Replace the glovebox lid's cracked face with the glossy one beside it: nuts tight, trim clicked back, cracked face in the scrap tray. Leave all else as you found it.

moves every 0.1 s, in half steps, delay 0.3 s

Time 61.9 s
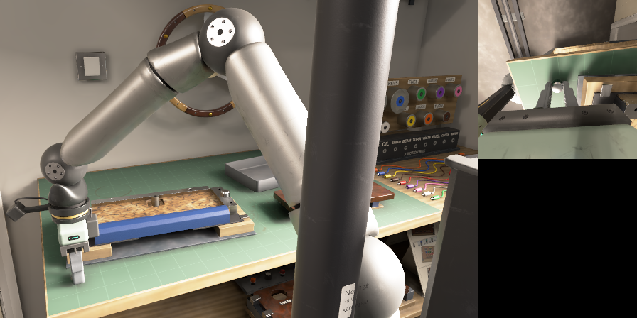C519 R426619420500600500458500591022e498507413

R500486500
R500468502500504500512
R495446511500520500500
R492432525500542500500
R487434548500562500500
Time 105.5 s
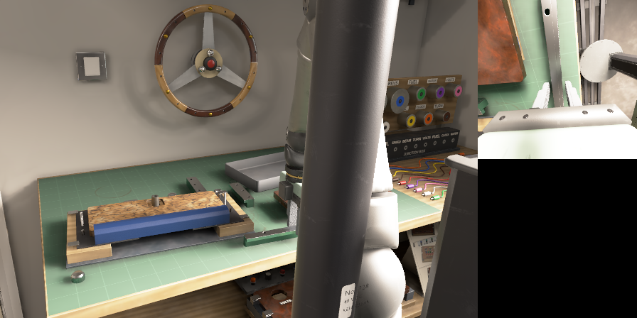C519 R537616466500600500537500407031e535491404

R428444494
R412456490
R400468490
R396476489
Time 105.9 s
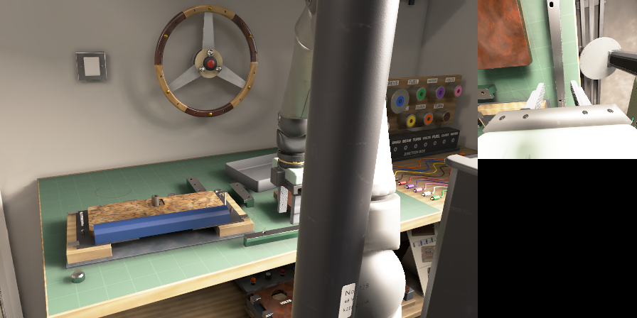C519 R530605465500600500537500407052e535488397

R396482489
R396488489
R394492488
R394496490
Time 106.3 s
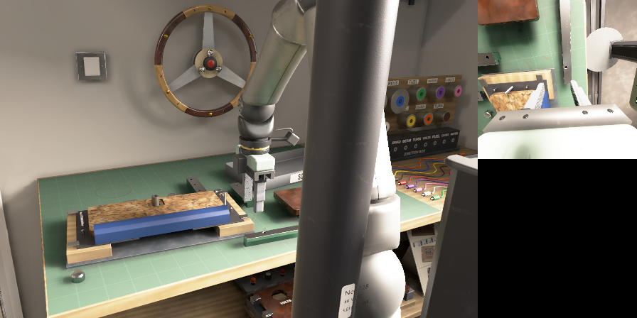C519 R508599463500600500537500407052e531487392

R394500488
R394504488
R404506490
R418510492e466518523
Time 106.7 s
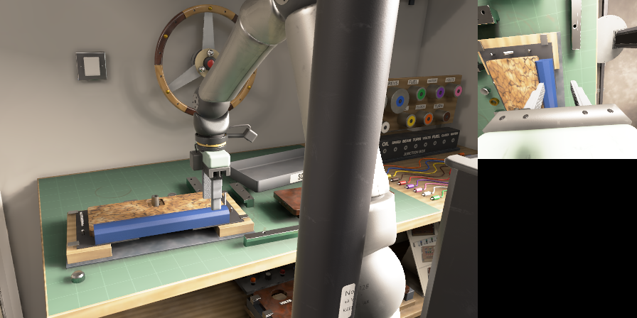C519 R485597460500600500536500407052e524489394

R440514493
R466514496
R484510498
R494504499
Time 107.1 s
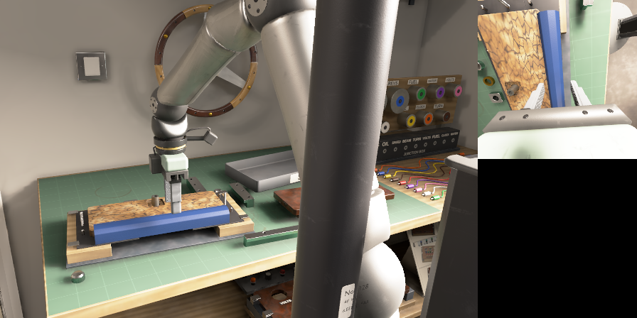C519 R465599458500600500537500407052e515492398

hold
R500500500
hold
R500506500
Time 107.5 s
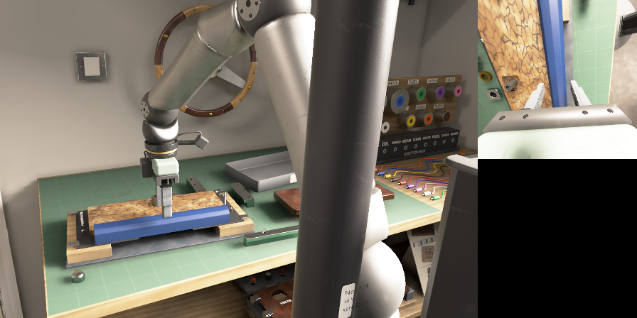C519 R461601457500600500536500407052e512494400

R500516500
R500524500
R500528500
R500524500
R500516500
